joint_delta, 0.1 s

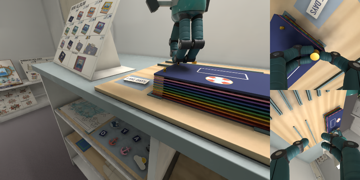R joints 128 94 -86 73 -39 98 56, 517 -361 1016, -6 59 -80, -73 52 44, 27, tips 0 -23 145, 12 22 146, -12 21 146. L joints 148 38 -112 97 -60 62 88, 476 -18 844, 0 -1 -100, 97 23 0, 11, tips 0 17 129, 12 -10 131, -12 -13 131. Torso joints 343. Base. Head 13 25. Camera 180 21 897, 88 21 -42, 23 -97 0

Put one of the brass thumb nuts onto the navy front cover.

R500500500500500500500499t500500500i500500500m500500500 L497498498501496495502489t500498500i500502498m500503499 B500500500
